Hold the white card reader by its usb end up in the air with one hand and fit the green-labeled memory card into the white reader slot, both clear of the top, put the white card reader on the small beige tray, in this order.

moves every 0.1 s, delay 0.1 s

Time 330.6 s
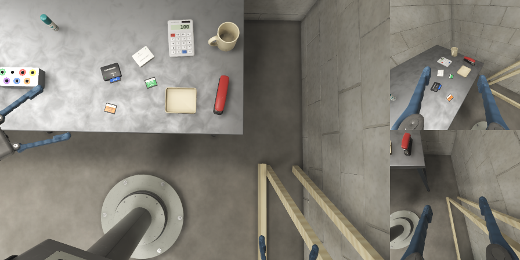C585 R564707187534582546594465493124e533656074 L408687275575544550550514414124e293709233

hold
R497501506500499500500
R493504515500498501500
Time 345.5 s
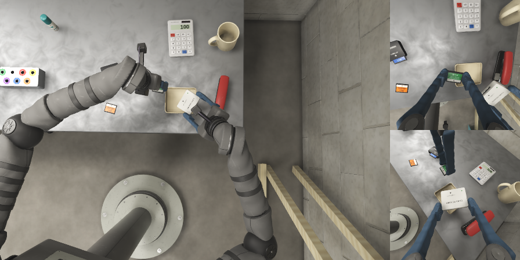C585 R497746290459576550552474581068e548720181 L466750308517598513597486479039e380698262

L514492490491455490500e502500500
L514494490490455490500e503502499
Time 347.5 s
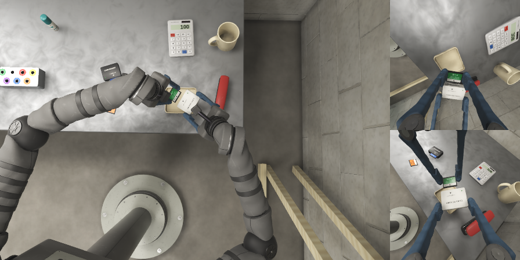C585 R497746290459576550552474581068e548720181 L478746300527595513552474582039e384698261

L505501496
L504500497
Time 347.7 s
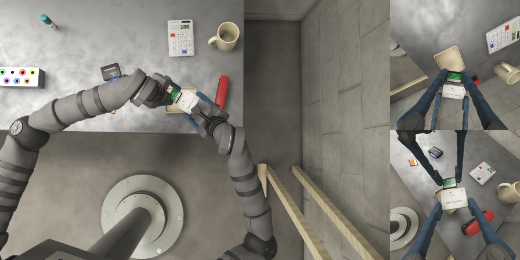C585 R497746290459576550552474581068e548720181 L479747299528595513551474582039e384699261

L504500498
L504500498
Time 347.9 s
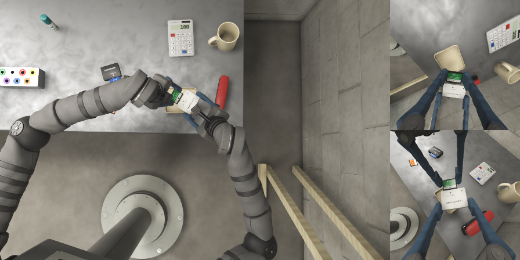C585 R497746290459576550552474581068e548720181 L480747299528595513551474582039e385699261

L505500497
L505500497
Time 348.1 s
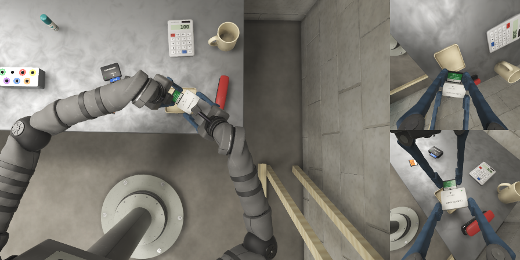C585 R497746290459576550552474581068e548720181 L481747298528595513551474582039e385699261

L505500497
L503500498
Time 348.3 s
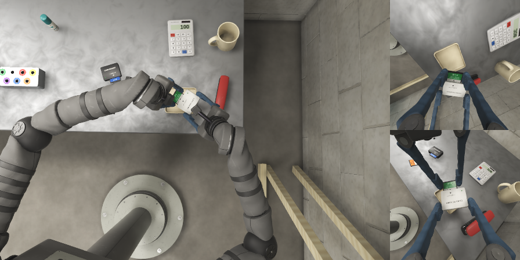C585 R497746290459576550552474581068e548720181 L482747298528595513551474582039e386699261

hold
hold
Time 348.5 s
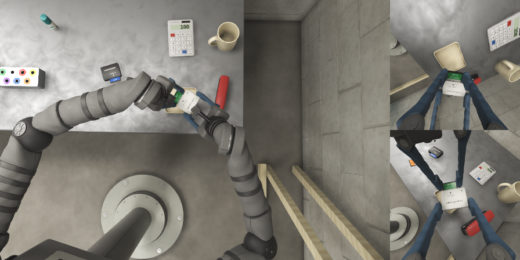C585 R497746290459576550552474581068e548720181 L482747297528595513551474582039e387699261

L500500500500500500510
hold
hold
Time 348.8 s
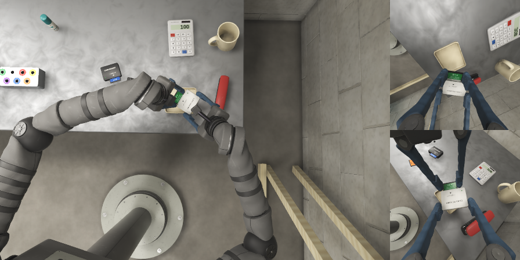C585 R497746290459576550552474581068e548720181 L482747297528595513551474582039e387699261

hold
hold
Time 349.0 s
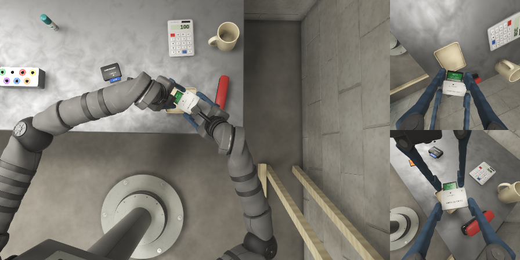C585 R497746290459576550552474581068e548720181 L482747297528595513551474582049e387699261

hold
L499500500
L494502504
L489505508
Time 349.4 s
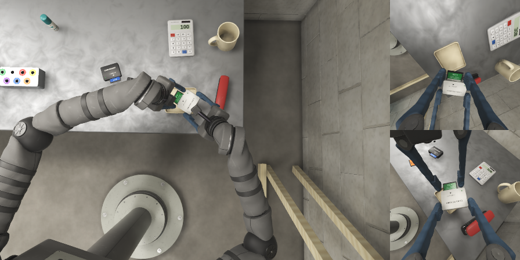C585 R497746290459576550552474581068e548720181 L482747297528595513551474582049e387699261

L484507512
L484507513
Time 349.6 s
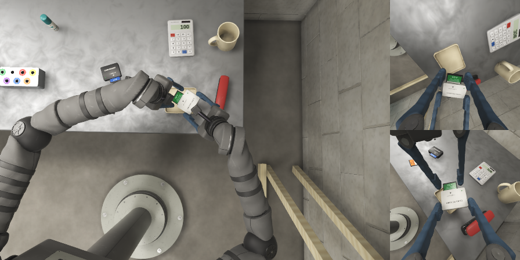C585 R497746290459576550552474581068e548720181 L480748299528595513551474582049e386699261

L488505509
hold
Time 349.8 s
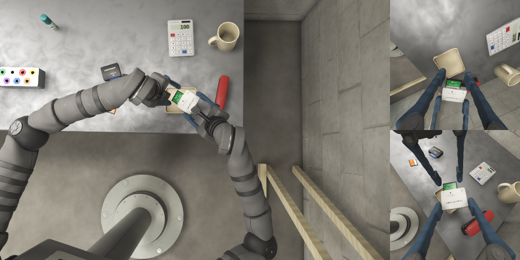C585 R497746290459576550552474581068e548720181 L477749301528595513551474582049e383700261

hold
L500500500500500500464
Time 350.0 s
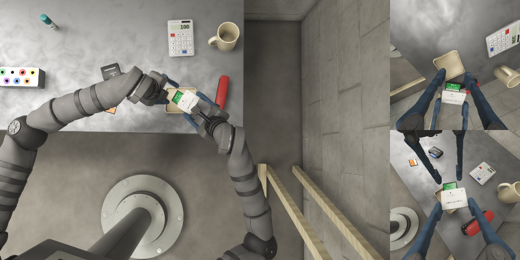C585 R497746290459576550552474581068e548720181 L476749302528595513551474582049e382700262

hold
hold
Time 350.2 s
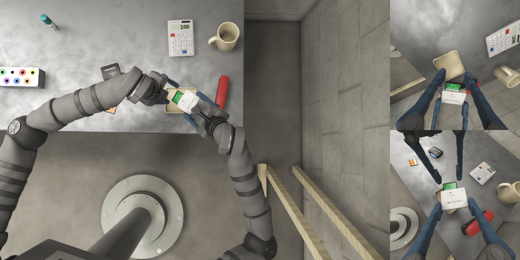C585 R497746290459576550552474581068e548720181 L476749302528595513551474582048e382700262

hold
hold
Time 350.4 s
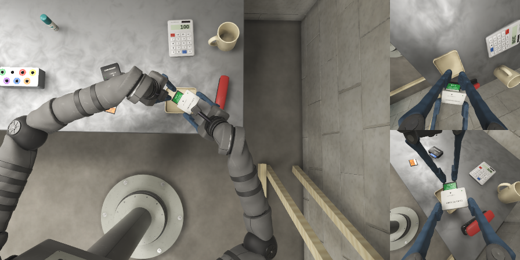C585 R497746290459576550552474581068e548720181 L476749302528595513551474582013e382700262

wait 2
L502500499
L505500497
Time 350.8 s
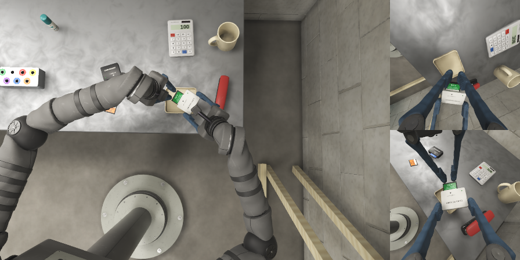C585 R497746290459576550552474581068e548720181 L476749302528595513551474582013e382700262

L506500496
L507499496
